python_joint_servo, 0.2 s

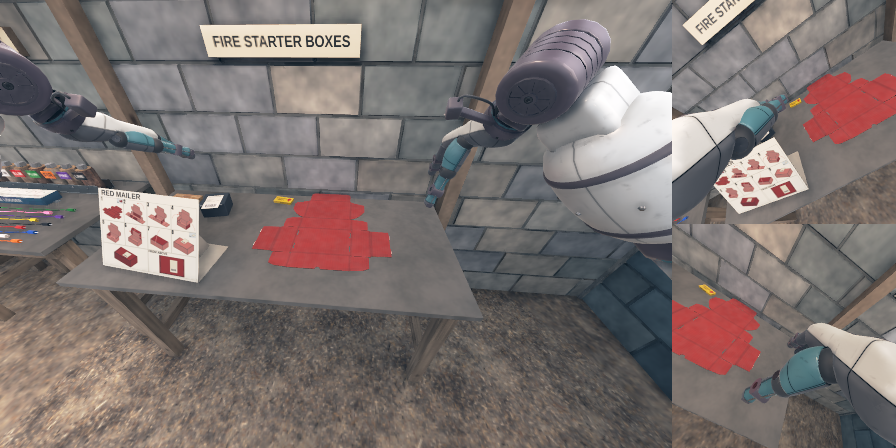R joints 89 46 -40 122 56 -107 53, 665 -195 1205, 0 0 -100, 100 0 0, 110, tips 66 14 153, 32 146 146, 6 142 153. L joints 61 73 -10 118 71 -91 30, 615 455 1208, 0 0 -100, -100 0 0, 35, tips 72 -127 93, 38 -176 122, 6 -190 125. Torso joints 480. Base. Camera 202 8 1454, 78 7 -62, 10 -100 0
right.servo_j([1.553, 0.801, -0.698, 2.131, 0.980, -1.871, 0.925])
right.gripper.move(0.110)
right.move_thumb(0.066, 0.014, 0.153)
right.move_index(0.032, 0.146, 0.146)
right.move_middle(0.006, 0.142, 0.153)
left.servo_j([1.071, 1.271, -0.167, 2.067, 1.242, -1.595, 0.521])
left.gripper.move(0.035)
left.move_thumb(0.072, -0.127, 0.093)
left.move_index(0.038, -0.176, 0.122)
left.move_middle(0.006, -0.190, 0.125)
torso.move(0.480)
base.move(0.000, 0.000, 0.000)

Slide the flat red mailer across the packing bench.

right.gripper.move(0.047)
right.move_thumb(0.082, 0.122, 0.095)
right.move_index(0.038, 0.176, 0.121)
right.move_middle(0.007, 0.187, 0.128)
left.move_thumb(0.072, -0.128, 0.092)
left.move_index(0.037, -0.176, 0.122)
